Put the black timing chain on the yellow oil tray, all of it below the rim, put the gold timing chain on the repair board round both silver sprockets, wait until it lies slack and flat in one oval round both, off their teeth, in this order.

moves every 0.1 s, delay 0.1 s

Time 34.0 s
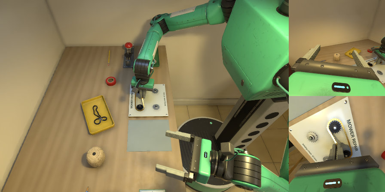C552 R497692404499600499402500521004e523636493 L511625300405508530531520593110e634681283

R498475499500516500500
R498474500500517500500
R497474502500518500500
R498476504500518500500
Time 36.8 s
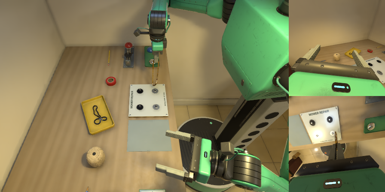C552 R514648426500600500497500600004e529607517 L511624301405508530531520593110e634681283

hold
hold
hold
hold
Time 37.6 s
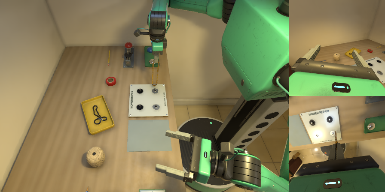C552 R514648426500600500497500600004e529607517 L511625301405508530531520593110e634681283

hold
R501505500
R502510500
R502513501
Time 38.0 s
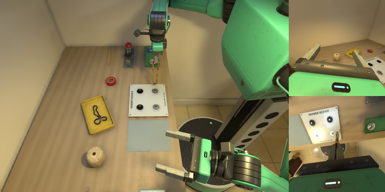C552 R514649426500600500497500600004e529608517 L511625301405508530531520593110e634681283

R501514501
R501514500
R501514500
R501513500
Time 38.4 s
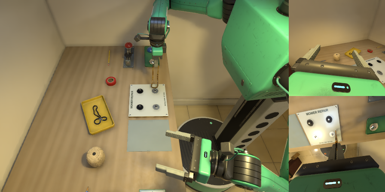C552 R514656426500600500497500600004e530611517 L511625301405508530531520593110e634681283

R501511500
R501506500
hold
hold
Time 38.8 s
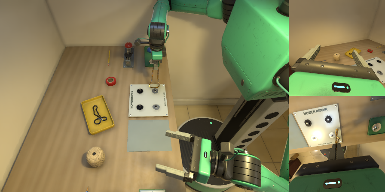C552 R514661426500600500497500600004e531613517 L511625301405508530531520593110e634681283

hold
hold
hold
hold
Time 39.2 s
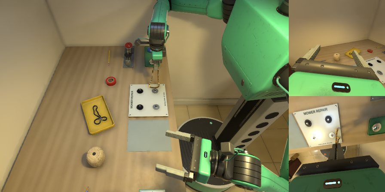C552 R514661426500600500497500600004e531613517 L511625301405508530531520593110e634681283

hold
hold
R502502493
R503504485
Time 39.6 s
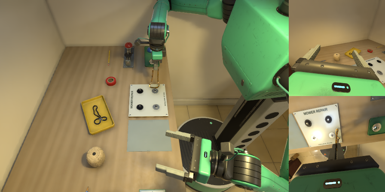C552 R514661426500600500497500600004e531613517 L511625301405508530531520593110e634681283

R503507476
R503510470e480509473
R504513468e480510470
R503515468
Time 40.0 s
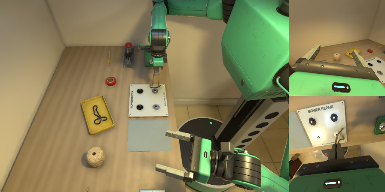C552 R515664417501600500497500600004e524617508 L511625301405508530531520593110e633681283

R502518469
R501520471
R501522472
R500522472
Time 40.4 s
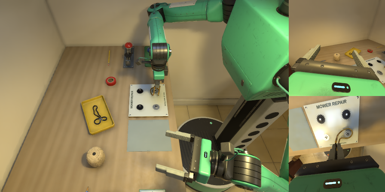C552 R516672403501600500497500600004e518623495 L511625300405508530531520593110e633681283

R500522472
R500521473
R501520478
R501519482
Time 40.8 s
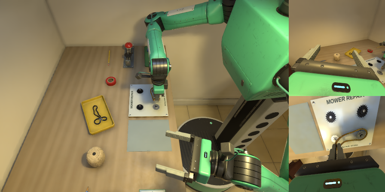C552 R515682390501600500497500600004e515630483 L511625300405508530531520593110e633681283

R500516487
R500513492
R501507497
R501502500
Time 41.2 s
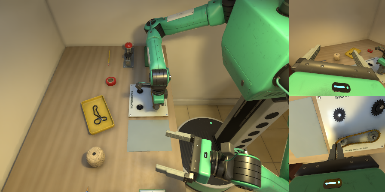C552 R515690384501600500497500600004e515635477 L511625300405508530531520593110e633681283

hold
hold
R500499500
R496502500
R493506499
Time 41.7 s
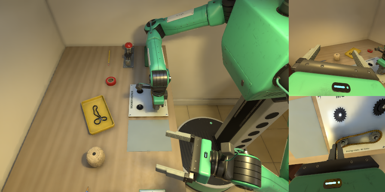C552 R515691384500600500497500600004e515635477 L511625300405508530531520593110e634681283

R494509499
R496510499
R498506500
hold
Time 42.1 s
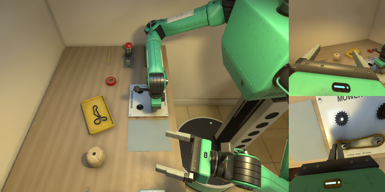C552 R512695383501600500497500600004e515636476 L511625300405508530531520593110e633681283

hold
hold
R501500500
R501502500
R501504501
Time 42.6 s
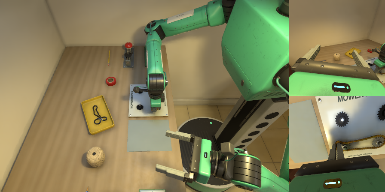C552 R512695383500600500497500600004e515636476 L511625300405508530531520593110e633681283

R501504501
R501504501
R501499501
hold
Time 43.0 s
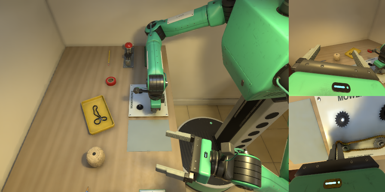C552 R512697383500600500497500600004e516637476 L511624300405508530531520593110e633681283

hold
hold
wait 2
R501499500500500500510
R501499500500501500505
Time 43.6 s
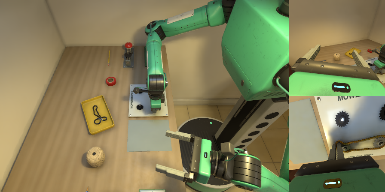C552 R512697383500600500497500600004e516637476 L511625300405508530531520593110e633681283

hold
hold
hold
hold
